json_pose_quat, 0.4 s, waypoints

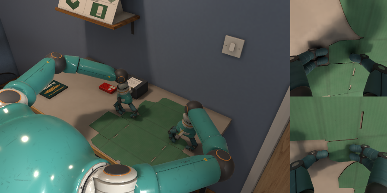R 579 -158 4, 0 14 -99, -1 99 14, 48, tips 0 -33 129, 12 32 131, -12 32 131. L 581 169 3, 1 -14 -99, 0 -99 14, 48, tips 0 33 129, 12 -32 130, -12 -32 130. Base. Camera -147 -479 871, 64 47 -61, 60 -80 2
{"right": {"position": [0.579, -0.158, 0.004], "rotation": [0.000, -0.003, 0.998, 0.070], "gripper": 0.048, "thumb": [0.000, -0.033, 0.129], "index": [0.012, 0.032, 0.131], "middle": [-0.012, 0.032, 0.131]}, "left": {"position": [0.581, 0.169, 0.003], "rotation": [0.070, 0.998, -0.002, 0.003], "gripper": 0.048, "thumb": [0.000, 0.033, 0.129], "index": [0.012, -0.032, 0.130], "middle": [-0.012, -0.032, 0.130]}, "base": [0.000, 0.000, 0.000]}

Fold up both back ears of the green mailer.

{"right": {"position": [0.580, -0.149, 0.005], "gripper": 0.049, "thumb": [0.000, -0.033, 0.130]}, "left": {"position": [0.579, 0.159, 0.002], "rotation": [0.070, 0.998, 0.000, 0.000], "gripper": 0.049, "thumb": [0.000, 0.033, 0.130], "index": [0.012, -0.032, 0.131], "middle": [-0.012, -0.032, 0.131]}}
